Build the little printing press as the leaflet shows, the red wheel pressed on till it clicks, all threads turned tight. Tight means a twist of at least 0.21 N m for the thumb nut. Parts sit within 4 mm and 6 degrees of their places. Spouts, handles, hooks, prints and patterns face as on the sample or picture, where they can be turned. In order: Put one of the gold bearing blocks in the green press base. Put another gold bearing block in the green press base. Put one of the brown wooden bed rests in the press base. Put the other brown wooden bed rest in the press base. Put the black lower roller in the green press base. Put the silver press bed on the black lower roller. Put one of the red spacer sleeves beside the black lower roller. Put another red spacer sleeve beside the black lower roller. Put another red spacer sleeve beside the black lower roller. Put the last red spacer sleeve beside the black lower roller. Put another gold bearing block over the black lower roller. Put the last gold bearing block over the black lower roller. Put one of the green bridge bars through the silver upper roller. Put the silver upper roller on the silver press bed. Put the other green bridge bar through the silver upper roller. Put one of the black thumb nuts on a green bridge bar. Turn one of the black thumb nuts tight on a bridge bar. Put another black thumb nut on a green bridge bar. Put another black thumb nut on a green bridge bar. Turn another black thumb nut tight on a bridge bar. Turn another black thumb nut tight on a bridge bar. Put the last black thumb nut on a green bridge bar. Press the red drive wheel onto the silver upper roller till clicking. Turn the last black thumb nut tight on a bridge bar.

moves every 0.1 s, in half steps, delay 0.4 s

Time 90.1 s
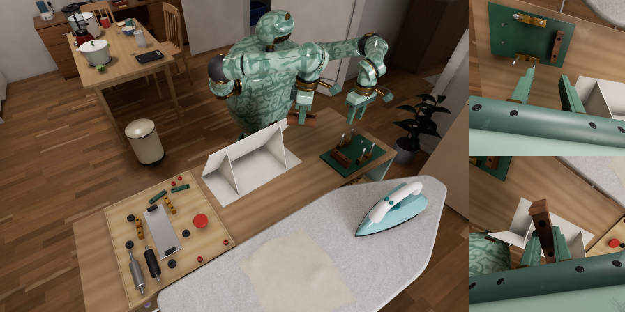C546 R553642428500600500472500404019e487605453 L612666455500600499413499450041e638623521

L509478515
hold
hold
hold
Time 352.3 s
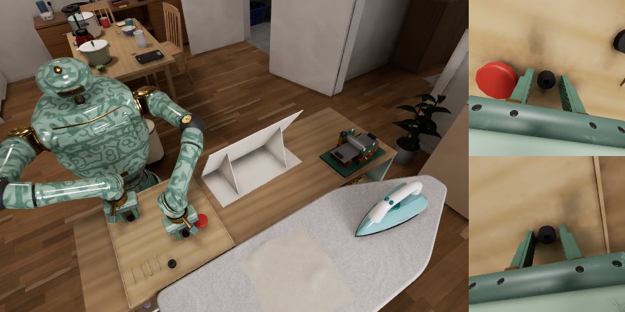C546 R390719386500600501406500466026e325641361 L446721366500600500413500450040e456651436

R500482500 L500484500
R500462500 L500466502
R498430502 L500438502
R498404502500498500500 L498414502500498500500
R500392500500486500500 L498400502500488500500
R498390496500474500500 L498396504500478500500
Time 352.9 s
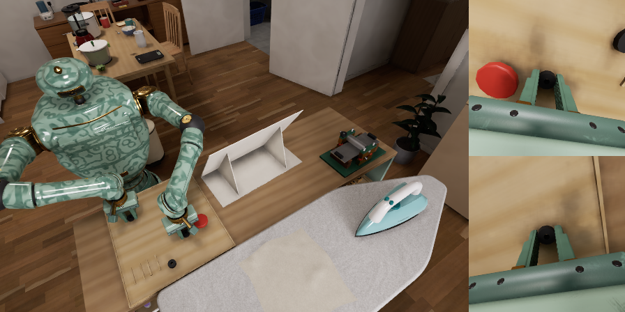C546 R390718386500600501406500465026e325641361 L446720366500600500413500450025e456650436

R491392481500466500500 L494398508502470500500
R482396467500462500500 L487402515502466500500
R476402457500462500500 L481408521500464500500
R475406451500462502500 L479412527500464500500
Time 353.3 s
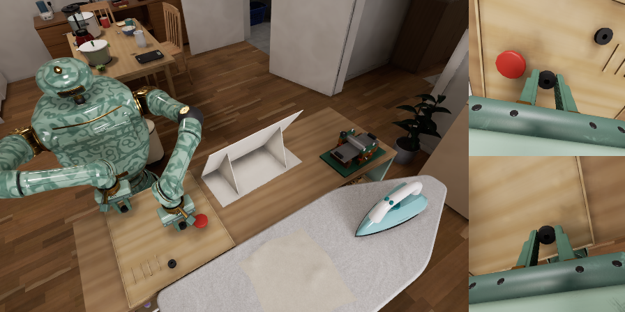C546 R390700386501600501408501461026e322630363 L446704366500600500415500447025e456641438

R473410444500460502500 L476416529502464500500
R471412440500460500500 L474418531502464500500
R469414440498460500500 L472422533500464500500
R469414442498462500500 L472420533500464500500
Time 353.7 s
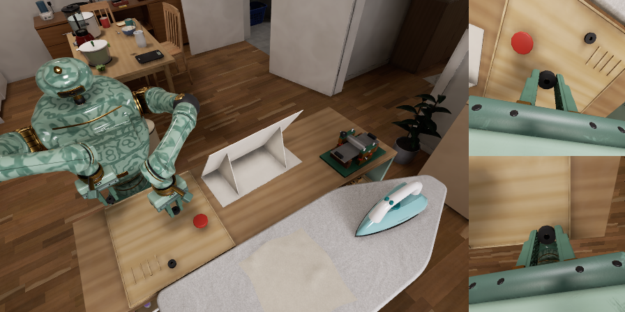C546 R387678379501600501421501439026e314618366 L443683368500600500430500428025e454629441

R471420446498464500500 L472422535502464500500
R475430451498466502500 L472424533502466500500
R480446463498474502500 L474430531500468500500
R489464477498484500500 L479436527500472502500
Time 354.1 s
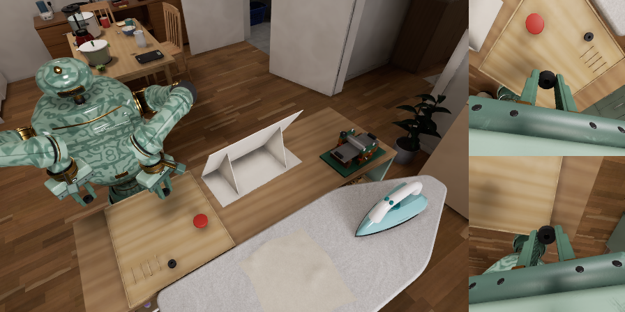C546 R381659367500600501442501419026e308610370 L438665375501600500452500412025e453620446

R495484490 L485454519500480502500
R498496498500498500500 L489472511500488500500
L494488506502494500500
hold
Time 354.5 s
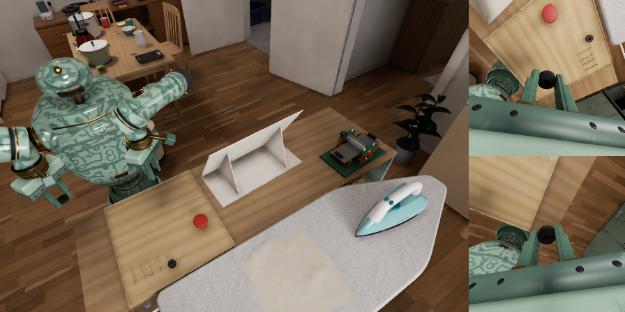C546 R375644357500600500463500407026e306604374 L433649381501600500476500403025e450611450

L500498502500500500500
hold
hold
B500502500
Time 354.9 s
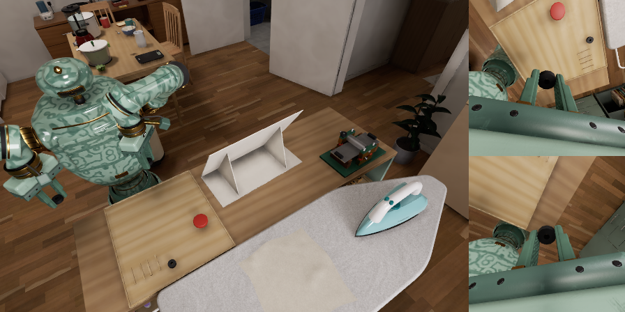C546 R375642355500600500466500406026e306604375 L430642384500600500486500401025e448607452

B501507500
B501512500
B502518500
L502500502 B502522500
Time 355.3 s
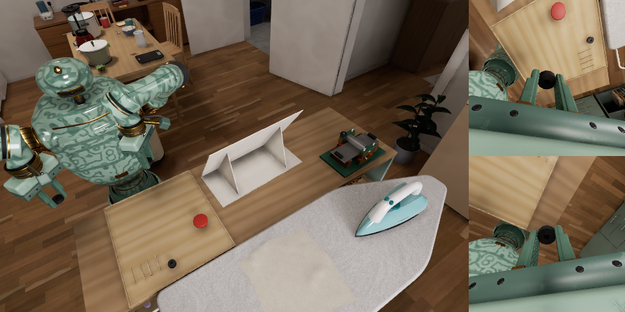C546 R375642355500600500465500406026e306604375 L430642384500600500487500401025e448607452

B503527500
B503532500
B504536500
B504541500
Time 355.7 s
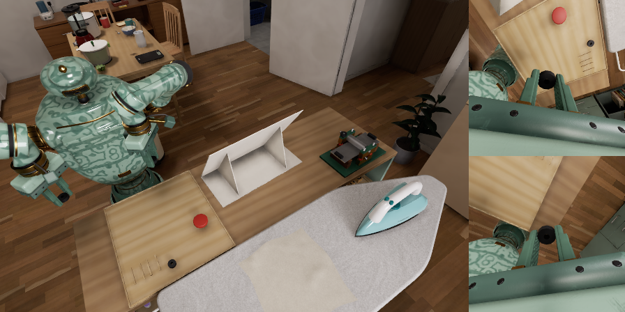C546 R379642357500600500465500406026e310604377 L435642386500600500487500401025e452607454

B504546501
B505550500
B505553500
B506555500
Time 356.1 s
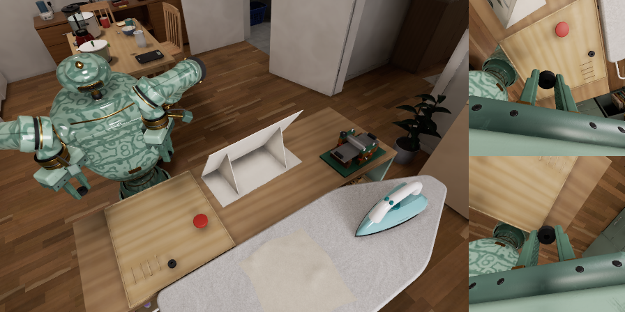C546 R393642363500600500465500406026e327604384 L449642392500600500487500401025e468607461

B506559501
B506562500
B506564500
B507567500
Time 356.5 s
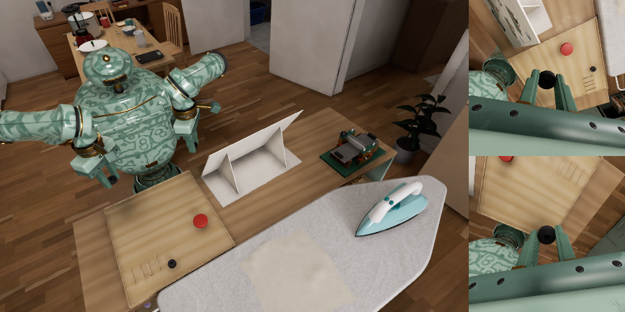C546 R410642371500600500466500406026e342604391 L466642400500600500487500401025e483607468

B507569501
B507571501
B507572500
B507572500
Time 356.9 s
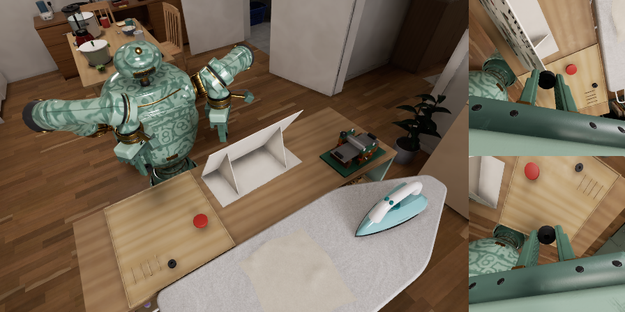C546 R438642384500600500466500406026e372604404 L493642412500600500487500401025e514607481

B507573500
B507573501
B508573501
B508572500
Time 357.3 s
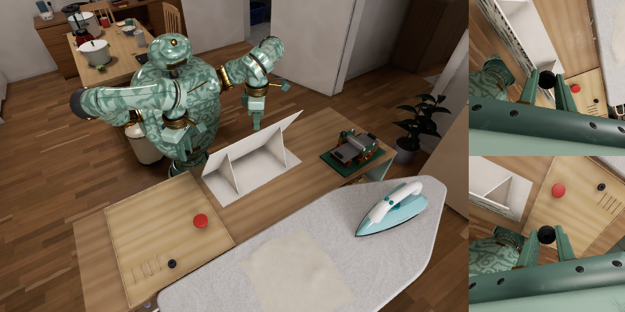C546 R462642394500600500466500406026e393604413 L518642423500600500487500401025e535607491

B507571500
B506569500
R498498502 B506567500
B507565500
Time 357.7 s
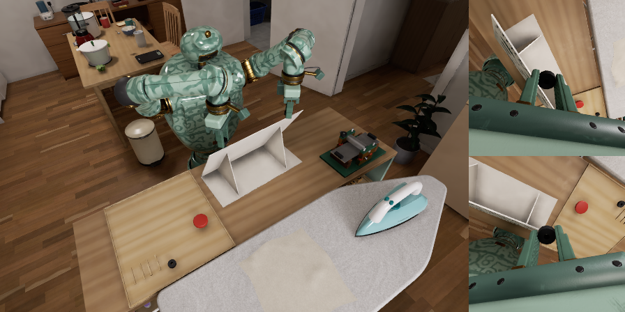C546 R494642409500600500466500406026e429604429 L550642438500600500487500401025e570607507

B507564501
B506561501
B505558500
B505553500
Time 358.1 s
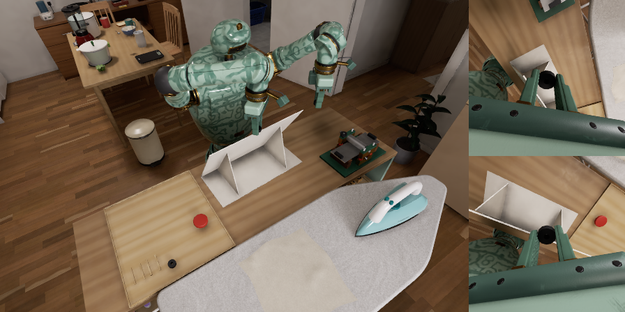C546 R518642420500600500466500406026e449604439 L573642448500600500487500401025e590607516

B505551500
B505548500
B505543500
B504539501
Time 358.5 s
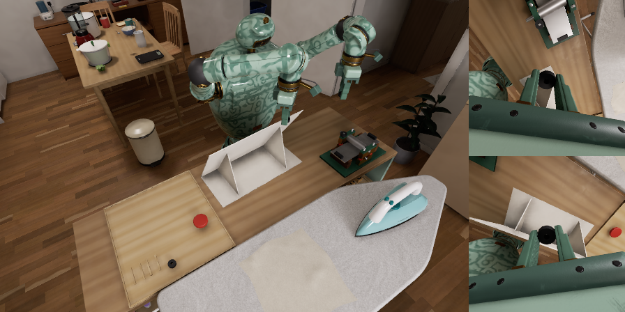C546 R542642430500600500466500406026e473604449 L598642459500600500487500401025e614607527

B503534500
B503529500
B503524500
B502520500
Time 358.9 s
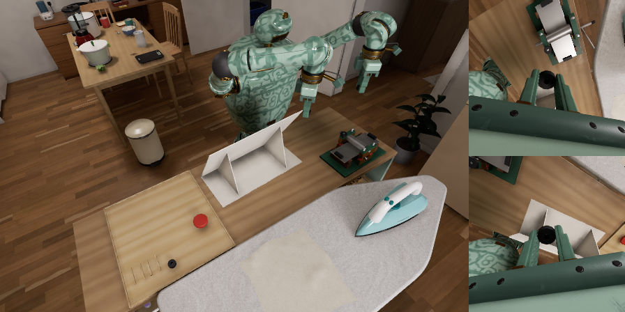C546 R561642439500600500466500406026e492604458 L617642468500600500487500401025e633607536

B501514500
B501509500
B500504500
hold
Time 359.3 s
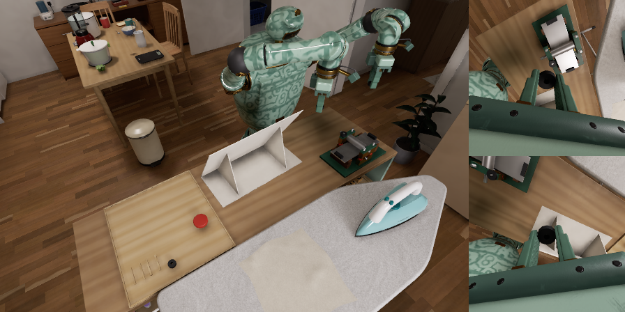C546 R574642444500600500466500406026e506604464 L629642473500600500487500401025e647607542

hold
hold
hold
L502508494500494500500
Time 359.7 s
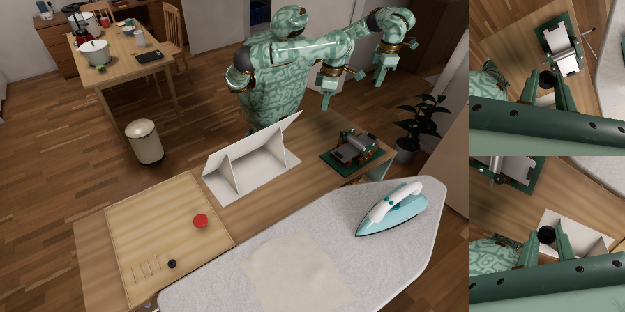C546 R577642446500600500466500406026e508604465 L632642475500600500487500401025e649607543

L503520486500488500500
L505536472500478500500
L510550460500468500500
L510558454500462500500
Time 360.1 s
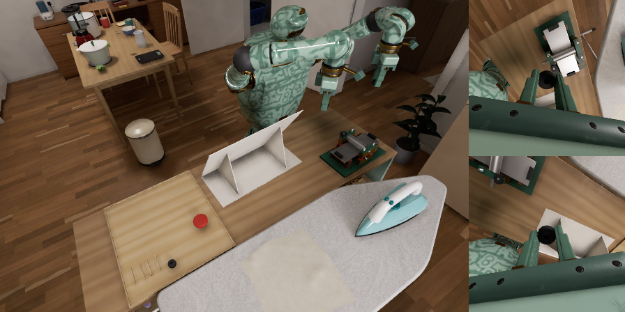C546 R576642446500600500466500406026e508604465 L632642475500600500488500401025e649608542

L511560452498462500500
L511562452498462500500
L510562456500462500500
L510564456500462498500
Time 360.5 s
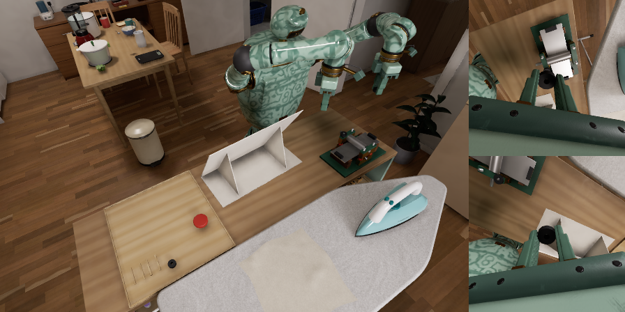C546 R576642446500600500466500406026e508604465 L633650469500600501503501400025e649612538

L510564456498462498500
L510566460498462500500
L510568468500462500500
L505574478500464500500
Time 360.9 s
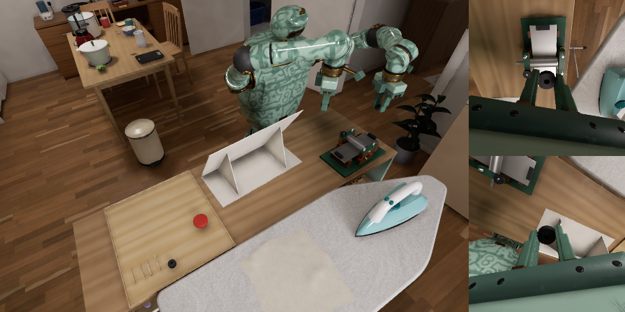C546 R576642446500600500466500406026e508604465 L636663459499600501531501405025e648620530

L503572488498468498500
L500560496498478500500
L500542500500488500500
L500524502500496500500
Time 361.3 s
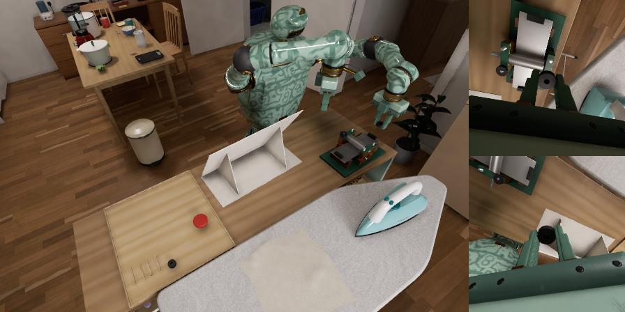C546 R576642446500600500466500406026e508604465 L638678451499600501556501417025e645630523

L498510502
L500500502
hold
hold
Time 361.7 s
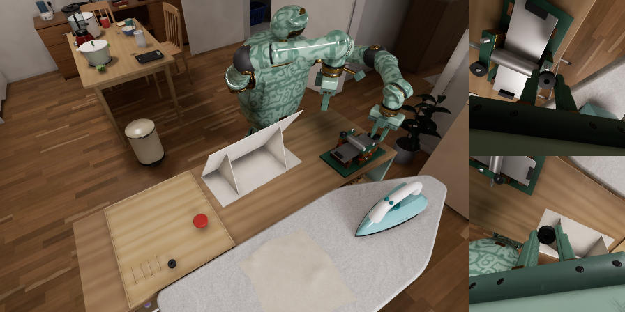C546 R577642446500600500466500406026e508604465 L638691449500600500570500428025e647637521

hold
L498500500
L498504502
L500506502
L500508502
L500510502
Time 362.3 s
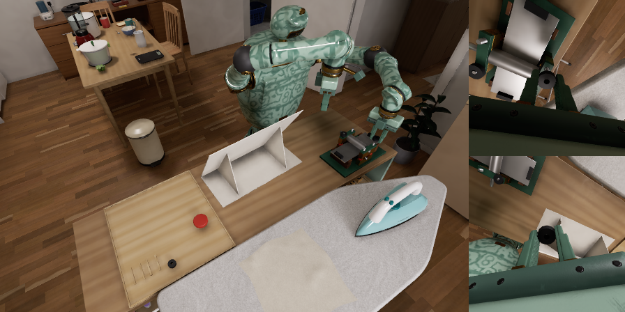C546 R576642446500600500466500406026e508604465 L638692449500600500570500428025e647638522

L500510502
L500510502
L498510502
L498510500
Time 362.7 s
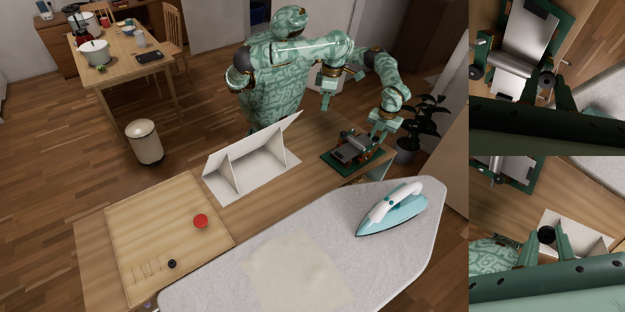C546 R576642446500600500466500406026e508604465 L638694449500600500570500428025e648639522

L500508500
L500508502
L500508502
hold
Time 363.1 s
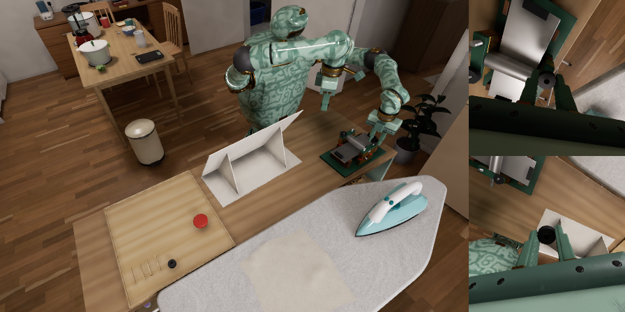C546 R576642446500600500466500406026e508604465 L638697450500600500570500428025e648641522

hold
L498502502500512500500
L498502502500528500500
L498502502500560500500
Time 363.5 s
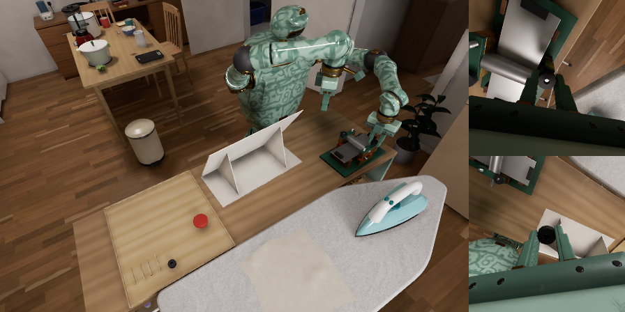C546 R576642446500600500466500406026e508604465 L638698450500600500570500428025e648641522

L498502502500588500500
L498502502500604500500
L498502502500606500500
L498502502500606500500
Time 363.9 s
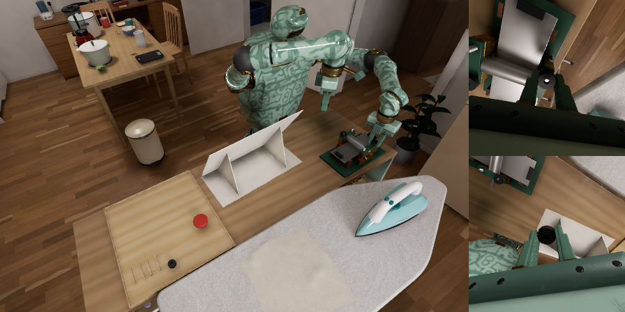C546 R576642446500600500466500406026e508604465 L638698450500600500563500422025e649641522

L498502502500606500500
L498502502500606500500
L498502502500608500500
L498502502500606500500
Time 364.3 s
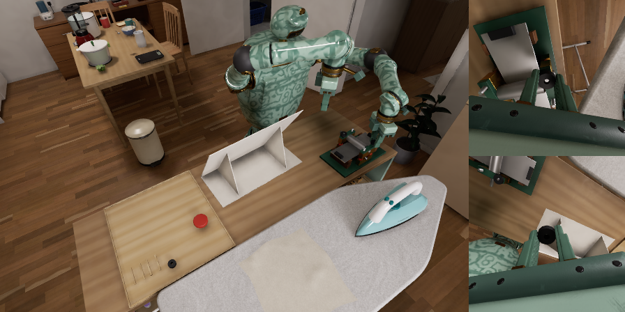C546 R576642446500600500466500406026e508604465 L638698449500600500499500400025e648640522

L498502504500608500500
L500502504500608500500
L500502504500606500500
L500502504500606500500
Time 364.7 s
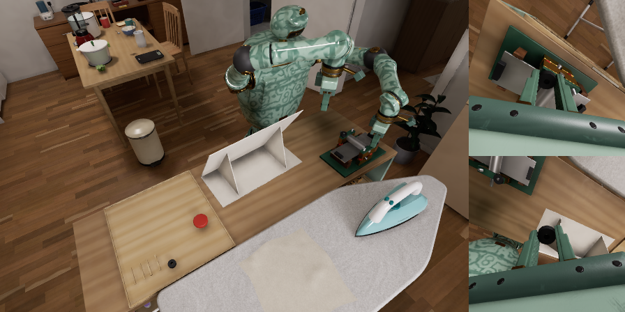C546 R576642446500600500466500406026e508604465 L638698449500600500429500429025e647639521

L500502504500606500500
L500502504500606500500
L500502504500606500500
L500502504500606500500
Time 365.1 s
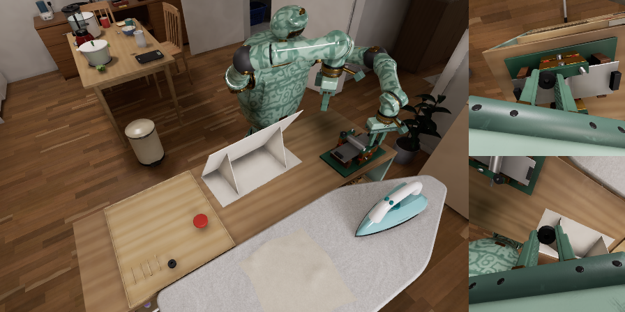C546 R576642446500600500466500406026e508604465 L638698449501600500400501509025e647638521

L500502502500606500500
L502502502500606500500
L502502502500606500500
L502502502500608500500
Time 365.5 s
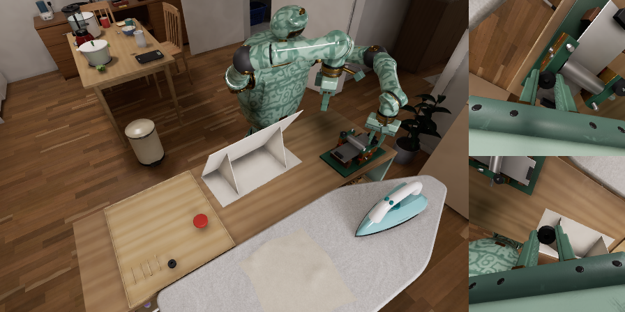C546 R576642446500600500466500406026e508604465 L638698449501600500427501569025e647637521

L502500502500606500500
L502500502500606500500
L502500502500600500500
L502500502500580500500
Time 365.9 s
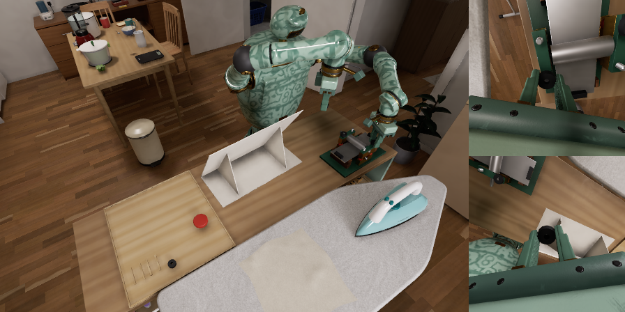C546 R576642446500600500466500406026e508604465 L638698449500600500496500600025e647637522

L502500502500552500500
L500500500500526500500
hold
hold
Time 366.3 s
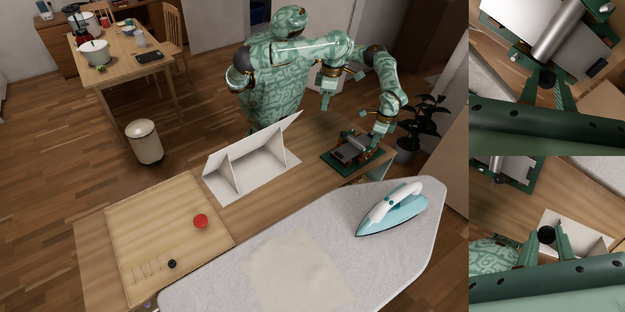C546 R576642446500600500466500406026e508604465 L638698449500600500566500575025e647636522

hold
L502500502500488498512
L502500502500470498500
L500500500500440500500
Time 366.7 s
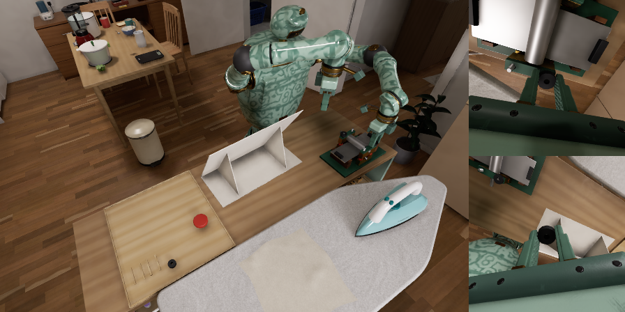C546 R576642446500600500466500406026e508604465 L638698450500600500582500557025e647636522

L498500500500410500500
L498498502500396500500
L500498502500394500500
L500498502500394500500
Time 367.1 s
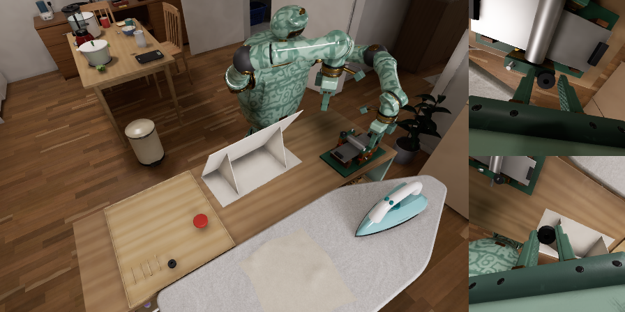C546 R576642446500600500466500406026e508604465 L638699450500600500572500569037e647636522

L498500500500394500500
L498498500500392500500
L500498502500392500500
L500498502500394500500
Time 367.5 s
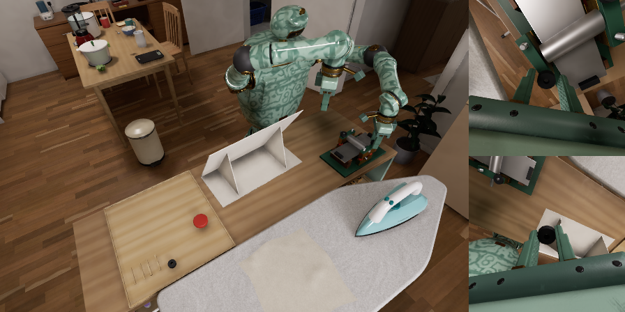C546 R576642446500600500466500406026e508604465 L638699450500600500516500599037e647637522

L500500502500394500500
L500500500500392500500
L500500500500394500500
L498498502500394500500
